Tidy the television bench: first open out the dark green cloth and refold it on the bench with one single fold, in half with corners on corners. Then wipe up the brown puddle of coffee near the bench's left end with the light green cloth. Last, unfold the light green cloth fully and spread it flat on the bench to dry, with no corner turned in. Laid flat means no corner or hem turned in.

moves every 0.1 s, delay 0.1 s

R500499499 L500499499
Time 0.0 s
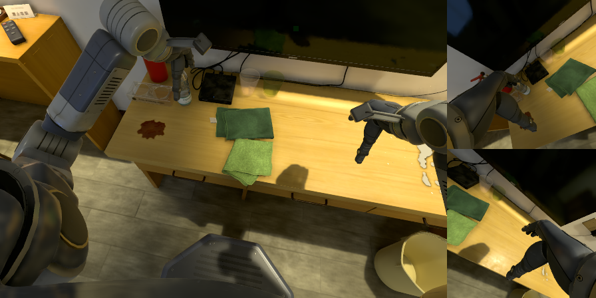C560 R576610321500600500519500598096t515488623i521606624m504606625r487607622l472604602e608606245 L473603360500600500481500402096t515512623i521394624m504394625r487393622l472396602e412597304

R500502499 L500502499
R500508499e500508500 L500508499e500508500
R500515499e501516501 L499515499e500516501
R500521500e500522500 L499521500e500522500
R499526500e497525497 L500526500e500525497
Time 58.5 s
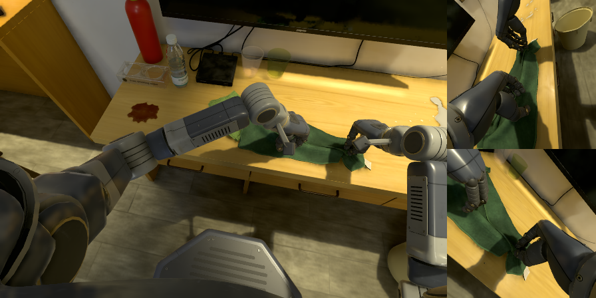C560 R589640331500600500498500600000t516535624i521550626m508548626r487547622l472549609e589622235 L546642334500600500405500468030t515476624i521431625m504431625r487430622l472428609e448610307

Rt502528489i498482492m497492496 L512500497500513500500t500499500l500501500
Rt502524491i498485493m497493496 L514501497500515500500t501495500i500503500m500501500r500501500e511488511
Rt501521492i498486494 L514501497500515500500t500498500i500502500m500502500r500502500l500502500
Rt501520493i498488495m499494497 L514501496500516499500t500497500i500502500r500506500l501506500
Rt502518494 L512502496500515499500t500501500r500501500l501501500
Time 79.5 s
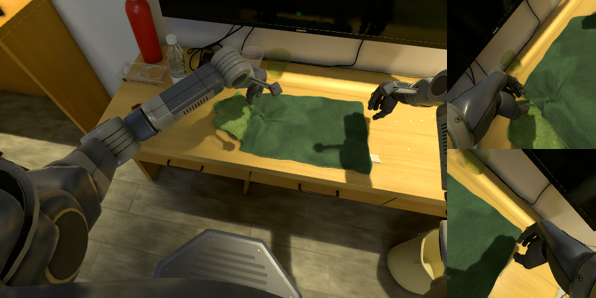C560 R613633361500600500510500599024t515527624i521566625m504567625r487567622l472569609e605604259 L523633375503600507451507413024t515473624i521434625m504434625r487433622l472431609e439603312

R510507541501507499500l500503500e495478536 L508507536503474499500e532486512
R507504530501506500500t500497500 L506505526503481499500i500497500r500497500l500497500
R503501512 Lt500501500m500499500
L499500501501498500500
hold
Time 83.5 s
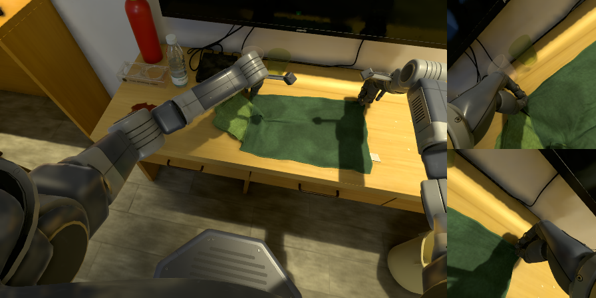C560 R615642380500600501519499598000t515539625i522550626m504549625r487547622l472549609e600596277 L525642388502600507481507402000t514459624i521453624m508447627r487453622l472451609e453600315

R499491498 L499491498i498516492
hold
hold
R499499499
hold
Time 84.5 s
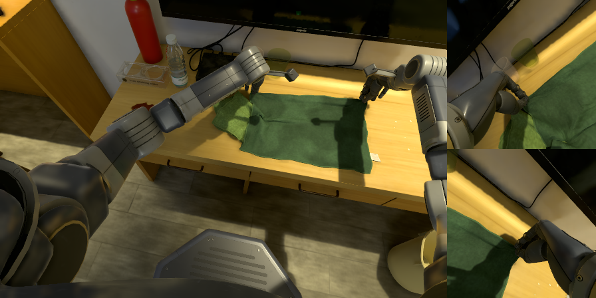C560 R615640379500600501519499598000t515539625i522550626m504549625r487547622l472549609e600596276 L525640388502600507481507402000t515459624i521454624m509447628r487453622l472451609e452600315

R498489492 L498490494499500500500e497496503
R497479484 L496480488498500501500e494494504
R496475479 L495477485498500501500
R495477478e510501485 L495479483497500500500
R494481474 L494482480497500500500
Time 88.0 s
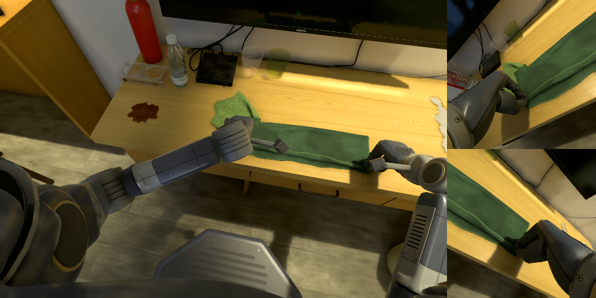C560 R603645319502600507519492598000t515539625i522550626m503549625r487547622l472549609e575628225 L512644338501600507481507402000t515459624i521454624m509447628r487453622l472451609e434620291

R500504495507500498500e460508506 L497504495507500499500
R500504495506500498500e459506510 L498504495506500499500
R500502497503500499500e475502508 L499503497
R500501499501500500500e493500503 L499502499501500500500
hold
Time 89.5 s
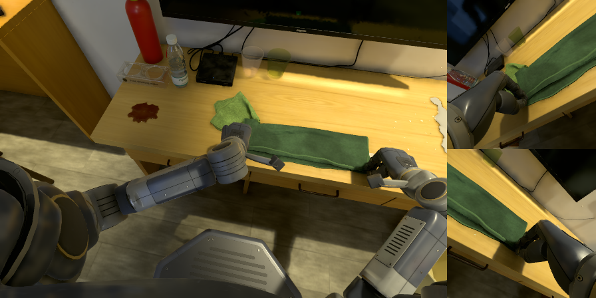C560 R603646316504598517519482597000t514540624i521553626m504553625r487552622l472554609e554632229 L512646335504598517481518403000t513459623i521451625m505444627r487448622l472447609e431624282

R497500488t501490500i501511499m500510500r500508500l501507500 L497500488t502512501i500486501m499492498r500493499e496501495
R496500486i500508499m500507500l500506500e477498508 L496500485t501508500i500488500m499493498r500493500l501495499e496501495
R496498486499500500500t500498500i500501500m500501500l500503500e486499503 L497498486499500500500t500502500i500492499m500498498l500496500
R496488494495499501500i500498500 L500488494495500501500m500501500
R496478504491500502500t500502500m500498500l501500500 L505480503491500502500t500498500i500502500m500503501l500499500
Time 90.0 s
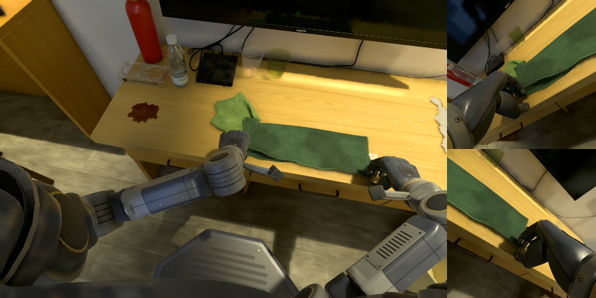C560 R601645310503599516519484597017t515531624i521564625m504562625r487562622l472564609e543631233 L510645328503599516481516403020t515469624i521434625m504436624r487438622l472437609e430625279

R491479515491500502500t500504500i500499500m500499500r500496500l500496500 L514479509491500502500i500502501m500503501
R484483523493500501500t501508498i500498499m500499499e558493500 L522482514493500502500i500503501r500501500l500501500
R478487530495500501500t500501500i500499500m500499500l500497500e552489512 L529486519495500501500i500504500
R477489532496500501500t500504499i500497500m500498500r500503500l500502500 L531489521496500500500t500496499i500502499m500501499
R485493520t499498501i500502501m500501501 L520493513497500500500t500492498i500503499m500502499
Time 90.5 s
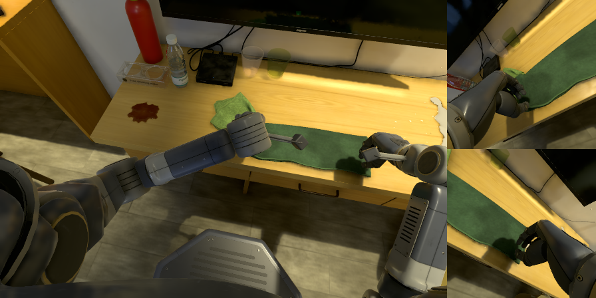C560 R593636321501600502519498598010t516536623i521561625m504561625r487558622l472560609e573629231 L521636335500600502481502402014t515467624i521437625m504439625r487439622l472437609e443618296

Rt499497501i500500501m500501500 Lt499500500i500502500m501500500
R499499499500501501500 L499499499t500503501m500499501
Ri500499500 L499500499
Rt500499500
L497500503t500505500i500496500m500497500r500496500l500496500
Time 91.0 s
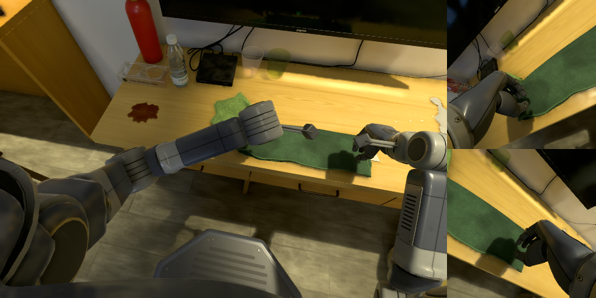C560 R591635324500600500520500598012t515534624i521561626m504561625r487562622l472563609e580626235 L524635337500600500481500402012t515466624i521440625m504439626r487439622l472437609e448615301

L486500517500502500500t500504500
L475501533500504500500t500504500m500497500
L469502541500504500500t500505500i500495500m500495500r500496500l500496500e474497499
L468501541501503499500t500504500i500496500e476495501
L470502539501503499500t500506500i500494500m500494500r500494500l500494500
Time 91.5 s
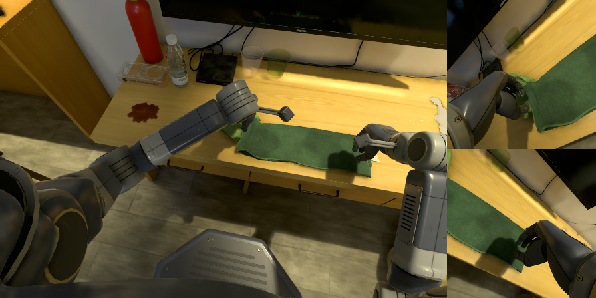C560 R591635324500600500520500598013t515533624i521561626m504561625r487562622l472563609e580627234 L514636352500600500476500403024t515473624i521434625m504434626r487433622l472431609e440615301

L473505535500504500500t500503500i500497500m500497500r500496500l500496500
L479509528t500505500i500495500m500495500r500495500l500495500
L485513520
L491516512t500503500i500497500m500497500r500497500l500497500
L494517507t500502500
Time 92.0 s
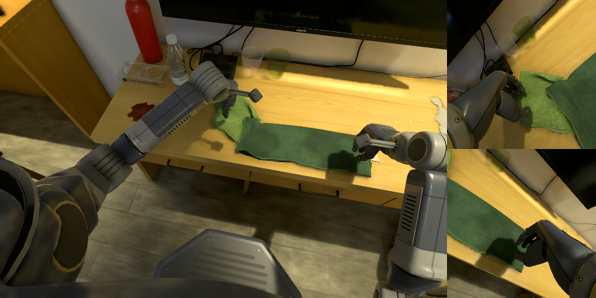C560 R591635324500600500520500598013t515533624i521561626m504561625r487562622l472563609e580626234 L502641368500600500472500404037t515479624i521427625m504427626r487426622l472425609e433613300

L497516503
L499514500
L500508499
hold
hold
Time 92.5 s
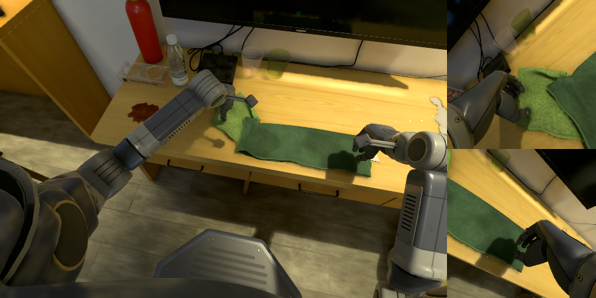C560 R591635324500600500520500598013t515533624i521561626m504561625r487562622l472563609e580627235 L501646370500600501472501404039t515481624i521427625m504427625r487425622l472424609e432615298

L485505498500498500500
L471505497500497500500m501498500e486506484
R499499500 L464504496499496500500i500499501m500498501e484506482
L463504496498495501500e486507481
L462504496498496501500e488507481
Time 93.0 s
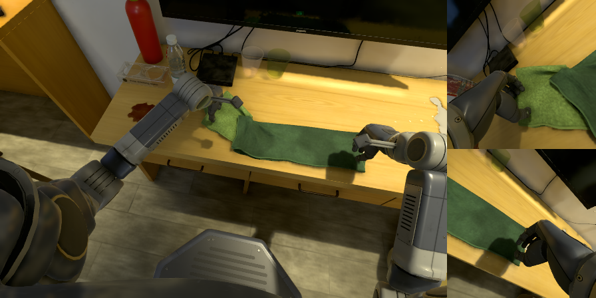C560 R591635324500600500520500598013t515533624i521561626m504561625r487562622l472563609e580626235 L489647369501600501477502403040t515481624i521425626m504426625r487425622l472424609e428617293

L461504497499496501500m500498501e488507480
L460504497499496501500e489506480
R499499500t500498500i500502500m500501500r500501500l500502500 L459504497498496501500
R493499502500498500500 L459504497498497500500m499499501
R486499504500497500500t500497500i500503500m500503500r500503500l500503500 L460504497498497500500i499501499
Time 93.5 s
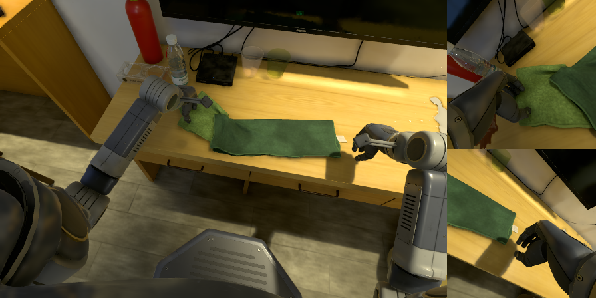C560 R590635325500600500519500598014t515532624i521562626m504562625r487562622l472564609e580626235 L469646368501600502483502402040t515481624i521425626m505426625r487425622l472424609e422621282

R483498504500497499500 L461504499498497501500
R483498505500497499500t500497500i500503500m500503500r500503500l500503500 L464504500
R484498505500497500500 L466504501i500501500m499498502e490497492
R484498505500497500500t501497500i500503500m500503500r500503500l500503500 L469504503e489496496
R484498505500497500500 L478505508498506501500e487492504
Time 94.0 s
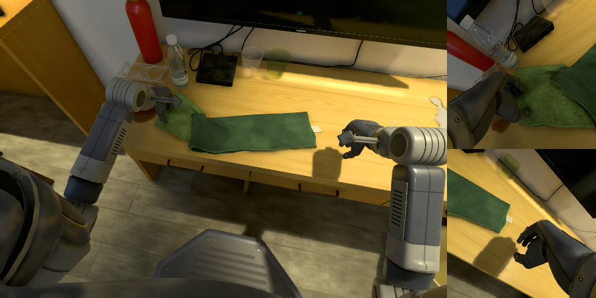C560 R582634327501600500513500599022t514528624i521566626m504565625r487566622l472568609e581626237 L450647369500600502485502401039t515481624i521426625m504427625r487425622l472424609e418622274

R483499505500497500500t500497500i500503500m500503500r500503500l500503500 L486505512498512501500
R484499505500497500500 L488504509i500499501m499495502
R484499505500497500500t500496500i500503500m500503500r500503500l501503500 L488504501499499500500
R483498505500496500500t500497500 L487504493499491500500m500493502
R483498505500496500500t500496500i500503500m500503500r500503499l500503500 L486504487499486500500i500499500
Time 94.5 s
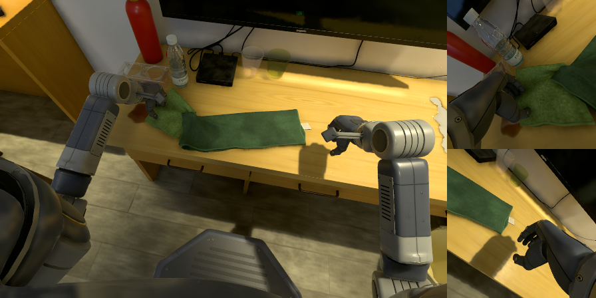C560 R573634330501600500507500600031t515524624i521570626m504570625r487570622l473572609e582626240 L443647372500600502478502403040t515481624i521426626m504426625r487425622l472424609e413618276

R484498504500497501500 L485505485498484500500
R484498504501497501500t500497500i500503500m500503500r500503500l500503500 L486505486498485500500m499499501
R484498505501497500500 L488505493i500502500
R483499505500497500500t500497500i500503500m500503500r500503500l500503500e506496509 L490505501498501501500m499502501
R483499505500497500500 L491505509497509501500i500503499m499502500
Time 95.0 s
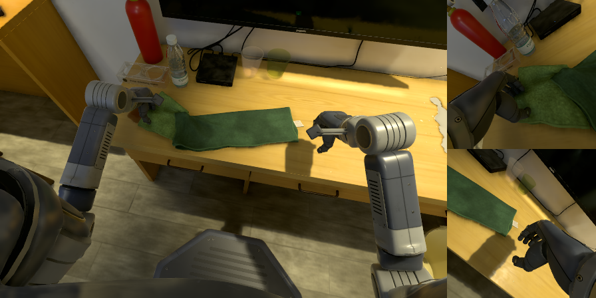C560 R564633333500600501501499600039t515520624i521574626m504574625r487574622l473576609e583625245 L437647368501600502497502400042t515481624i521425626m504423626r487425622l472424609e417623269

R483499505500497500500t500498500i500502500m500502500r500502500l500502500 L492505514497514500500
R483500505500497500500 L493505517498517500500i499499500m499497501e481484518
R484501504500497500500t500498500i500502500m500502500r500502500l500502500 L494504516499515500500m499495502e484484516
R484502504500497500500 L492503507500506500500i499495501m499494502
R484502505500497500500t500498500r500502500l500502500 L490503498500495500500i500494502m499493503
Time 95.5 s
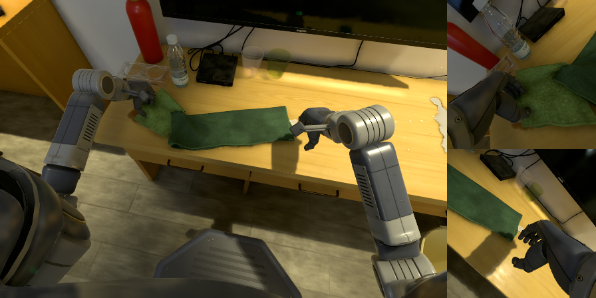C560 R555633336501600500495500600044t514517624i521577626m504577625r487577622l472579610e584623249 L434647375500600501472501404036t515481624i521430624m504429624r487425622l472424609e409616277

R484501504500497500500 L488504490499488500500i500494501m500494502
R484501504500497500500t501498500i500501500m500501500r500502500l500502500 L486504486498484500500i500496501
R483502504500497500500 L486504484498482501500
R483502504501497500500t500498500i500502500m500502500 L486505486498484501500t500498500m499500500r500503500l501502500
R484501504501496500500t500499500 L489505495498494500500t500494499i500505499m500503499r500504500l501504500
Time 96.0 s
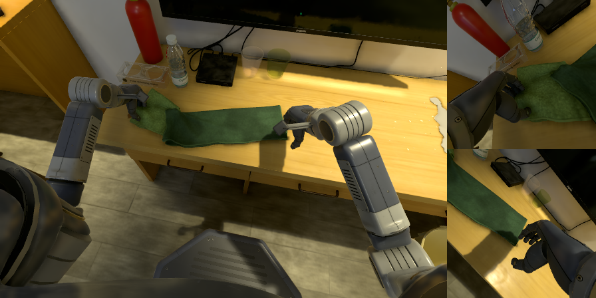C560 R545634338501600500489500599048t515515624i521578626m504578625r487579621l472581610e584622254 L428647370500600502496502400044t515481624i521422626m504420626r487425622l472424609e413620271

R484501504500496500500t500498500i500502500m500502500r500501500l500502500 L491505505498505500500t501490499i500508499m500506499
R484501504500497500500t500499500 L493505512498513501500t501490498i499508499m500505499l500502500
R483501504500497500500t500498500i500502500m501502500r500502500 L494504515498516501500t500494499m500502500r500502500l500502500
R483502504500497500500t500499500 L494504516498517501500m500500501r500503500l500503500e483483518
R484502505500497500500t500498500r500502500l500501500 L495503513499515500500t499501501i500497501r500503500l500503500e486485516
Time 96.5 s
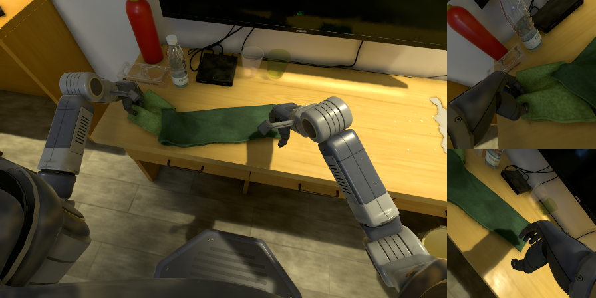C560 R536635341501600500483500598053t515513624i522581626m504581625r487581621l472583610e583621259 L425647375500600501479501402024t516470623i521435624m504428624r487430622l473428609e409617274

R484501505500497500500t500499500m500501500 L493503503500502500500r500503500l500503500e495496503
R484501504500497500500t500498500i499502500m500502500r500502500l500502500 L491503492500489500500t499501501m500499501
R484501503500497500500t500499500e499495509 L490503485499483500500r500502500l500502500
R485502503500497501500i500501500e499495509 L489504484498482501500t500502500m500502500
R490501502 L491504487498486501500r500501500
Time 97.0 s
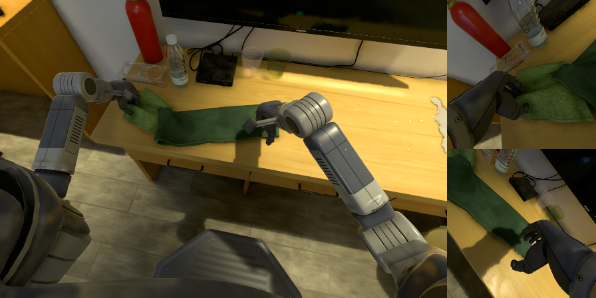C560 R528636343501600500477500597057t515511624i521583626m504583625r487583621l472586610e582619265 L421647373501600501488501401028t515472624i522430625m504427625r487434622l473432609e407616273

L493504493
R500499500501500500500 L497504503499504500500
L499503510499512501500m500501500
L500503508499509501500
L500503503499503500500
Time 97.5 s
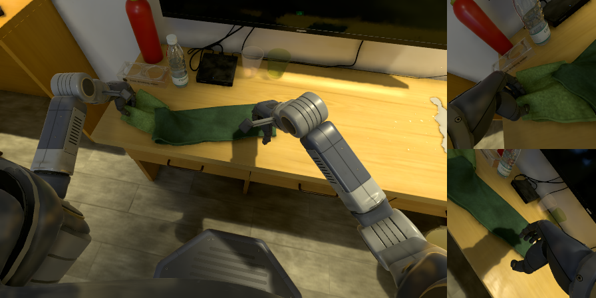C560 R526636344500600501476500597057t515511624i521583626m504583625r487584621l472586610e581618267 L419647374500600501486501401026t515474624i521435624m504431624r487435622l473433609e407616273

hold
hold
hold
hold
hold
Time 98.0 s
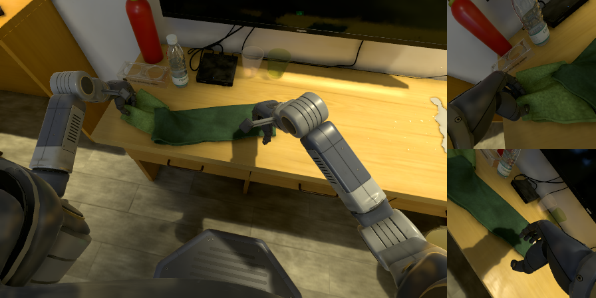C560 R526636344500600501476499597057t515511624i521583626m504583625r487584621l472586610e581618266 L419647374501600501485501401025t515474624i521436624m504431624r487435622l473433609e407615274

hold
R501500500
hold
R500500500
hold
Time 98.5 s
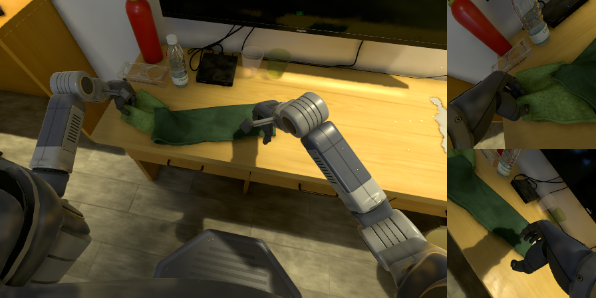C560 R526636344500600501476500597057t515511624i521583626m504583625r487584621l472586610e581618266 L419647374500600501485501401025t515474624i521436624m504431624r487435622l473433609e407615274

R501501506500501500500
R504503524500506500500
R505505539500510500500
R505508541500511500500
R505511534500510500500
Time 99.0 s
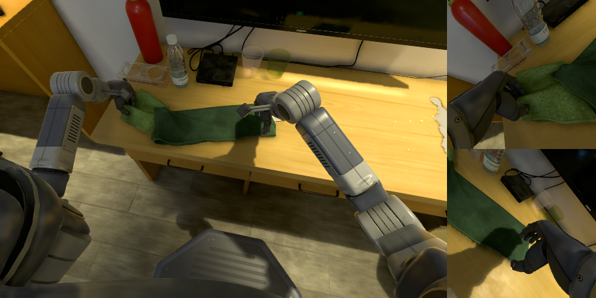C560 R528639358500600500488500599057t515511624i521583626m504583625r487584621l472586610e579614275 L419647374500600501485501401025t515474624i521436624m504431624r487435622l473433609e407615274

R503516521501506500500
R502519510
R501518503e500502497
R502514499 L502503501499502500500t500500501i500494502
R507507496 L508503504499506500500t500503501i500492502m500496501r500496500l500497500
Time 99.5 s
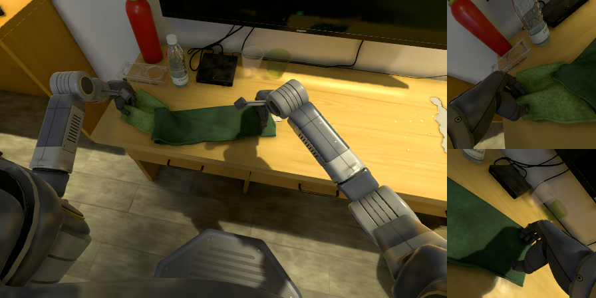C560 R529647364501600500493500600057t515511624i521583626m504583625r487584621l472586610e577613277 L419647374500600501484501401026t515474624i521436624m504431624r487435622l473433609e407615273

R512504493500501500500 L514503506499509500500t500505500i500490502m500495501r500492500l500492500
R514504491m499499500 L517503505499510500500t500509500i500487501m500492501r500490500l500488500
R514504491499502499500 L517503501500507500500t500504500i500490501m500496501r500494500l500494500
R512504492t498498500 L514504494499499500500t500507500i500486501m500493501r500493500l500494500
R511504492 L513504488499493500500i501488501r500496500
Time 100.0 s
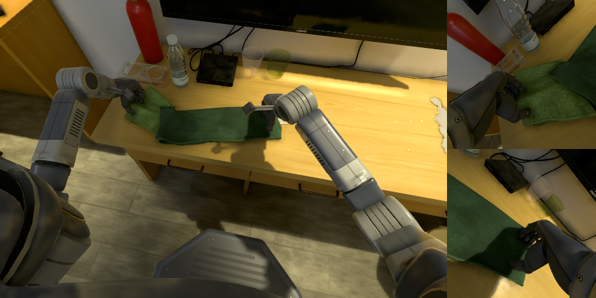C560 R535647361500600501495499600056t517512624i521583626m504583625r487584621l472586610e580616272 L425647376500600501473501404041t514482625i521428625m503424625r487425622l473422610e406614277

R511504492499501500500t497497500i499499499 L513504485499490500500t501507499i501487500m501494500r500496500l500496500
R510503492499502500500 L513504484498490500500t501506499i501490500r500497500l500497499
R510503493m500500501 L512504484498490500500e509509489
R510503493500501499500t497497500 L512503485498491500500t501504500m501500500r500498500l500498500
R512503492500502499500 L513503490i501497500m501499499
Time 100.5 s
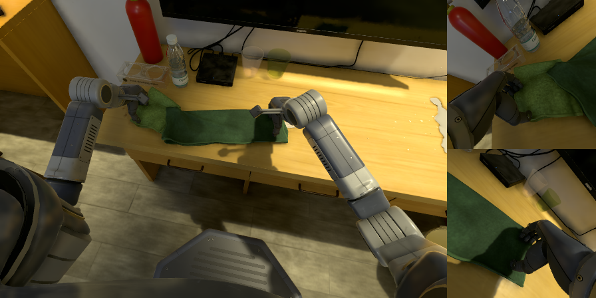C560 R539647358500600501497499600057t516511624i521583625m504583625r487584621l472586610e581618268 L430647369500600502491502400060t515488624i521413625m504414625r487419622l472417609e412619271

R513503492 L514503496498501500500t500495501i500502501m500501500r500501500l500502500
R514504493499501500500i500500501 L516503503498507500500t500489500i500506500m500503500
R515504492499502500500 L518503508499511500500t501484499i500509500m500505500
R516503492e505503489 L519503510499512500500t501489499r500502500l500501500
R517503491499502500500 L520503509498511500500t500495499m500503500r500504500l500504500
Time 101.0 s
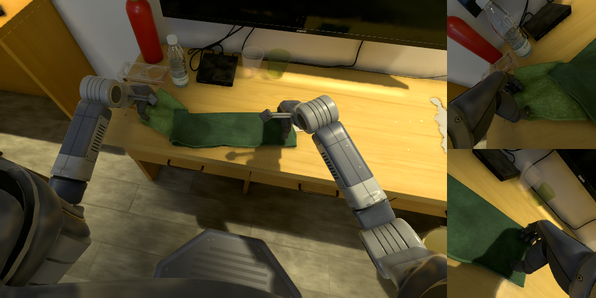C560 R546647355500600501500499600058t515510624i521583626m504583626r487584621l472586610e582620263 L437647371500600502483502401042t516477624i520421625m504418625r487419622l472418609e413619272

R521504490499503500500t497499501 L524503507498510499500i501502500m500503500r500506500l500506500
R524503488499503500500 L528503504499508499500t499501501m500502501r500505500
R527503487499503500500i501501500 L530503501499506500500t500502501i501499501l500503500
R527504487500503500500t498497500 L532503500499506500500m500500501r500503500l500502500
R528504486500503499500t500502499i500498499m500498499r500494500l500494500 L532503500499506500500m500501500l500502500e503496513
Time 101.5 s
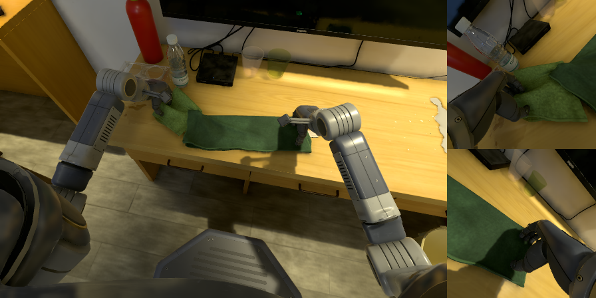C560 R558647349500600501506499600057t515511625i521583626m504583626r487584621l472586610e583622255 L450647374500600501469501405037t515476624i520426625m504423625r487426622l472425609e413617279

R525504488499503499500t500509499i500494500m500496499 L528503500499505500500r500502500l500502500
R514504493t500516498i499491499m500495499r500494500l500495499 L518503499
R505503497t499512499m500495500r500495500l500496500 Lr500501500
R502503498t499506499i500495500m500495500r500494500l500494500
Rt499501500i500496500m500495500r500493500l500493500
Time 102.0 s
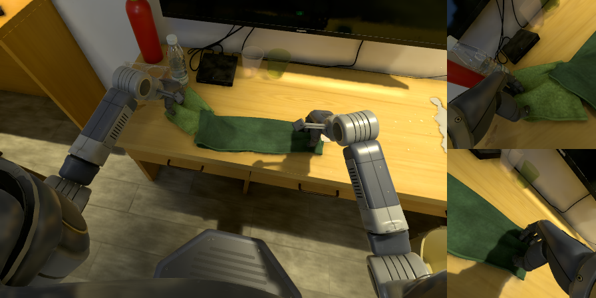C560 R565647346500600500509499600038t516523624i521575625m504577625r487575622l472577609e582624249 L459647375500600501465501407037t515477624i520426625m503424625r487429622l472427609e414616283

hold
Rt499499500m500497500r500496500l500496500
Rr500497500
Rt499498500
Rt499498501
